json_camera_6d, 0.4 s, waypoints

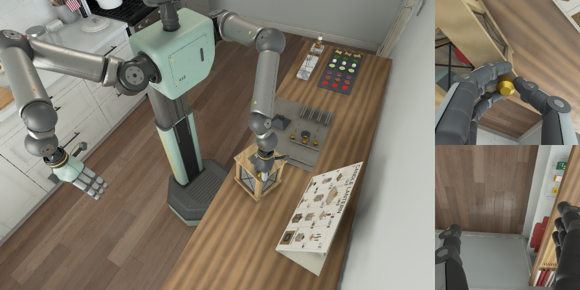R -460 135 893, 6 61 79, 94 23 -25, 126, tips 0 -75 145, 23 74 147, 0 74 147, -23 74 147. L 189 126 1107, 6 60 80, 1 80 -60, 18, tips 0 16 144, 23 -4 145, 0 -19 146, -23 -11 147. Base. Camera 1188, -6 -60 -80
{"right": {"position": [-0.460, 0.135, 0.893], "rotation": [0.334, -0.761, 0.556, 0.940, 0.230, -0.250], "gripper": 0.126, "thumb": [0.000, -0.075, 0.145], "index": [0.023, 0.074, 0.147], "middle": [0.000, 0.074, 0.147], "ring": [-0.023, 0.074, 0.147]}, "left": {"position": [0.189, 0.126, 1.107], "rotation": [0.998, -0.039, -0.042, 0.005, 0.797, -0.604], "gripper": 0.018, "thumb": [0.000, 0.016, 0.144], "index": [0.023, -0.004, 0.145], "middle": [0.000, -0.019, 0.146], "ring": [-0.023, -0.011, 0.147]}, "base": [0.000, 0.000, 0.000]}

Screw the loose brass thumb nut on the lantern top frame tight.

{"right": {"position": [-0.459, 0.135, 0.893], "rotation": [0.334, -0.761, 0.556, 0.941, 0.230, -0.250], "gripper": 0.126, "thumb": [0.000, -0.075, 0.145], "index": [0.023, 0.074, 0.147], "middle": [0.000, 0.074, 0.147], "ring": [-0.023, 0.074, 0.147]}, "left": {"position": [0.185, 0.130, 1.104], "rotation": [0.607, 0.609, -0.511, -0.792, 0.514, -0.329], "gripper": 0.003, "thumb": [0.000, 0.010, 0.141], "index": [0.023, -0.003, 0.145], "middle": [0.000, -0.013, 0.145], "ring": [-0.023, -0.006, 0.145]}, "base": [0.000, 0.000, 0.000]}
